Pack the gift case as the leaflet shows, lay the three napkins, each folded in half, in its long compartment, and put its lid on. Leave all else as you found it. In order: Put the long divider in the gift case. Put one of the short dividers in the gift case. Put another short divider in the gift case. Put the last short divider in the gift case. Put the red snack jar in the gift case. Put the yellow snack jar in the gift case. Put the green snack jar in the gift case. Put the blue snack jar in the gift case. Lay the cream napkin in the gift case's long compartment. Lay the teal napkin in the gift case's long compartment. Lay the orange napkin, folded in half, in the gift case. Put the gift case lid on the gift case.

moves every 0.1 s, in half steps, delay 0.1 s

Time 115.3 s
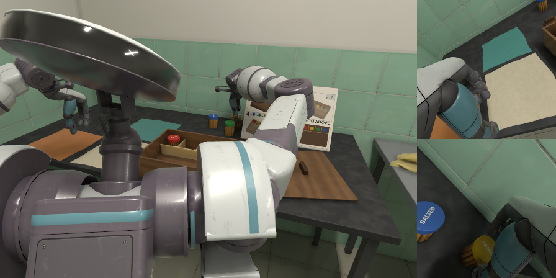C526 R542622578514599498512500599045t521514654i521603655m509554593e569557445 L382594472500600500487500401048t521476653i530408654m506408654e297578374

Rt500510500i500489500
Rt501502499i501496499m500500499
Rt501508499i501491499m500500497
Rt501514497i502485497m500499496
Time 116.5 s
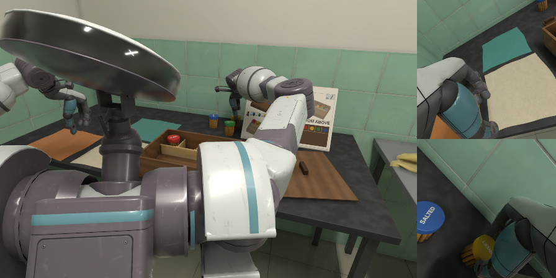C526 R542622578514599498512500599029t521524653i522592654m509554582e569557445 L382594472500600500487500401048t521476653i530408654m506408654e297578374

R500488500
R498482498m500502498
R497472496
R495462495
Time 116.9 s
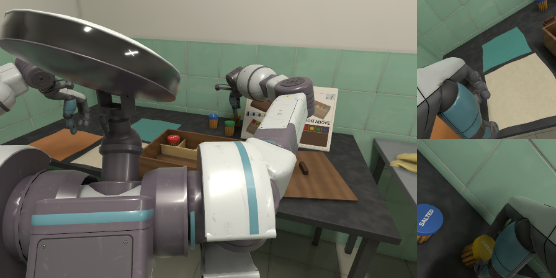C526 R542619578514599498512500599030t521524653i522592654m509556579e569556445 L382594472500600500487500401048t521476653i530408654m506408654e297578374

R495452493
R492448491
R490444490500498500500
R485448482500496500500
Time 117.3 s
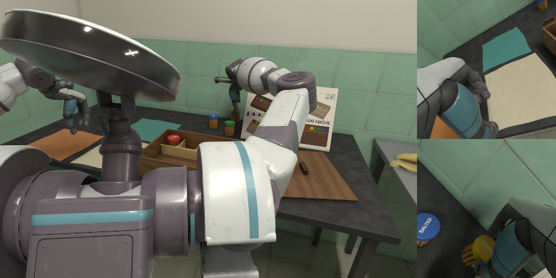C526 R540609577514599498512500599030t521524653i522592654m509556578e569552443 L382594472500600500487500401048t521476653i530408654m506408654e297578374

R479452471500494500500
R470462457500490500500e534484476
R459470442500486500500e541482470
R451478434498482500500e543484468
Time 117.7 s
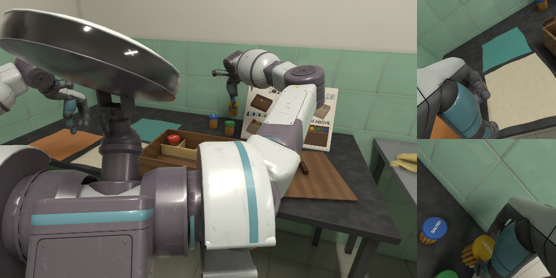C526 R535600570514599500506499600030t521524653i522592654m509556578e573547440 L382594472500600500487500401048t521476653i530408654m506408654e297578374

R446480428498480500500
R446480428498480500500
R444482427498480502500
R446482426498478502500
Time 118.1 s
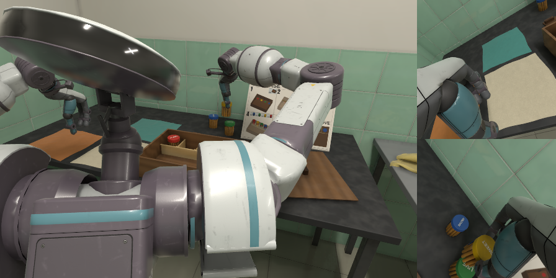C526 R525596556515599502492500600030t521524653i522592654m509556578e582543433 L382594472500600500487500401048t521476653i530408654m506408654e297578374

R446486426498478500500
R446488426498476500500e528496475
R446492426498472500500e528504477
R448498424498468500500e529510479
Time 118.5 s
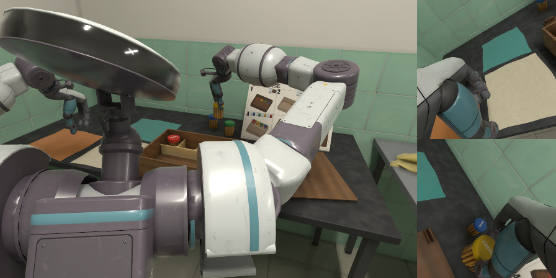C526 R514593540514599504476499597030t521524653i522592654m509556578e588541427 L382594472500600500487500401048t521476653i530408654m506408654e297578374

R448500424498466500500e528506477
R447500422498466502500
R448500424498466502500
R446500424496466501500
